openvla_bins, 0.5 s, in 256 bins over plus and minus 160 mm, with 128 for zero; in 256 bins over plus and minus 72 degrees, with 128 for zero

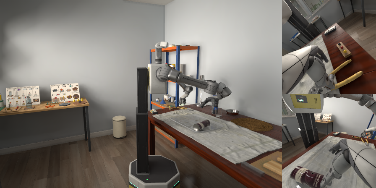R 642 133 1729, -45 87 -17, -63 -18 75, 104, tips 9 -10 133, 25 112 135, 6 113 135, -11 113 131. L 552 141 2367, 1 98 19, 83 -12 55, 29, tips 15 -19 123, 16 -83 124, 7 -47 81, -11 -44 71. Base. Camera 660, -2 -98 -19

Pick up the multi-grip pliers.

128 128 128 128 128 128 255 128 128 128 128 128 128 128 128 128 128 128 128 139 134 130 128 128 128 40 128 127 128 129 135 127 128 128 127 128 128 127 128 128 128
